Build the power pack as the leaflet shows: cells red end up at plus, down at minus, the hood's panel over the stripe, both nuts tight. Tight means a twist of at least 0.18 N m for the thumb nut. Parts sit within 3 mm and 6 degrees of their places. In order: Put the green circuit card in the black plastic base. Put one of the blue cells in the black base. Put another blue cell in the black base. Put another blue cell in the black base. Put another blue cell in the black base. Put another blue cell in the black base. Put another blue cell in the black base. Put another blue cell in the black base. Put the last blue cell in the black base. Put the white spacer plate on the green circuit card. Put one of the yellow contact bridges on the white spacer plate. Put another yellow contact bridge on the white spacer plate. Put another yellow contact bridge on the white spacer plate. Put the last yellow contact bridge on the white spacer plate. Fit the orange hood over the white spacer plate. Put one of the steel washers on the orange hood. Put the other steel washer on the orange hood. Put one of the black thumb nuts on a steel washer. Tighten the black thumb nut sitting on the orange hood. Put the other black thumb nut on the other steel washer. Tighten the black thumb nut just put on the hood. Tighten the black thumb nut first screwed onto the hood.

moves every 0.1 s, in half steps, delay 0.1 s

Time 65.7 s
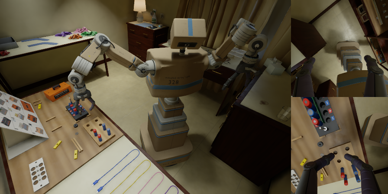C539 R424657400498600500594502533025t500479646i500520646e443574451 L632612408500600500403500475126t500575646i500426647e643552463

R592512443498526496500e509502455
R592514443498526498500e514500447
R576518453498520498500
R550524470498514496500
R529520484498510496500
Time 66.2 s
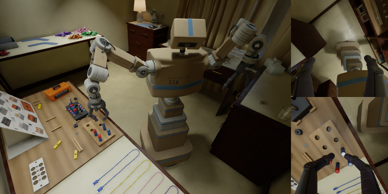C539 R445663386500600500599500513025t500479646i500520646e446575440 L633612408500600500403500475126t500575646i500426647e643552463

R512508495
R504500500
hold
hold
hold
R500510504
